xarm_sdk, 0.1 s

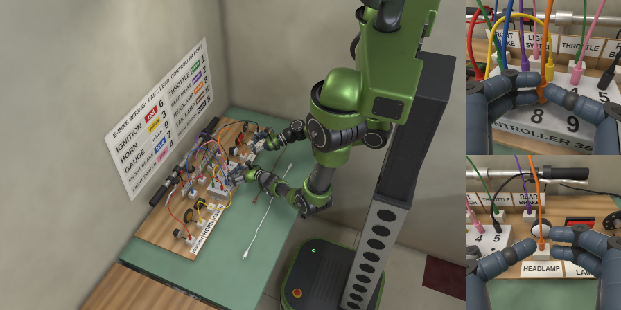R 520 -169 119, 93 0 -38, 4 -100 8, 13, tips 0 -16 129, 12 14 131, -12 14 131. L 561 4 60, 95 23 -20, 22 -97 -8, 3, tips 0 9 127, 12 -11 130, -12 -12 132. Base. Camera -56 1001 1390, 35 -60 -72, -90 -44 -7
right.set_servo_cartesian([520.3, -169.2, 119.0, 167.6, -67.2, 13.6])
right.set_gripper_position(86)
right.move_thumb(0.0, -15.6, 129.2)
right.move_index(11.5, 14.1, 130.7)
right.move_middle(-11.5, 14.4, 130.8)
left.set_servo_cartesian([561.5, 4.4, 60.5, -157.9, -77.5, -8.7])
left.set_gripper_position(18)
left.move_thumb(0.0, 8.6, 126.7)
left.move_index(11.5, -10.6, 130.3)
left.move_middle(-11.5, -11.7, 131.7)
base.move(0.0, 0.0, 0.0)

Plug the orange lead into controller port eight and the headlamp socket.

right.set_servo_cartesian([520.4, -169.2, 118.9, 167.6, -67.1, 13.6])
right.set_gripper_position(85)
right.move_thumb(0.0, -16.4, 129.9)
right.move_index(11.5, 14.4, 130.7)
right.move_middle(-11.5, 14.6, 130.9)
left.set_servo_cartesian([558.0, 5.9, 48.0, -158.2, -77.1, -8.4])
left.set_gripper_position(0)
left.move_thumb(0.0, -3.4, 118.7)
left.move_index(11.5, 1.4, 123.3)
left.move_middle(-11.5, 2.3, 122.7)
